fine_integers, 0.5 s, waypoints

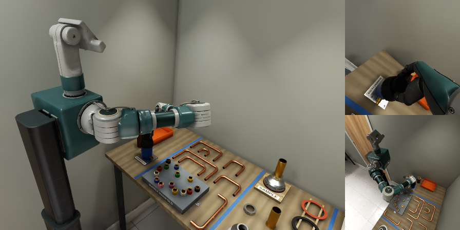R 465 28 1008, -1 0 -100, 4 100 0, 42, tips 15 16 124, 24 72 126, 7 73 125, -10 43 56, -22 42 51. Base. Camera -329 -690 1711, 73 50 -47, 59 -81 5
46490,2754,100810,-581,-31277,-30,4155,1491,1586,12435,2429,7213,12554,699,7269,12533,-1028,4277,5587,-2179,4161,5109,0,0,0

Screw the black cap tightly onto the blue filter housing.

46609,2818,100922,8557,-30100,26,5868,1521,987,12440,2336,8336,12553,696,8271,12532,-1025,4055,6203,-2179,4061,5509,39,20,-2
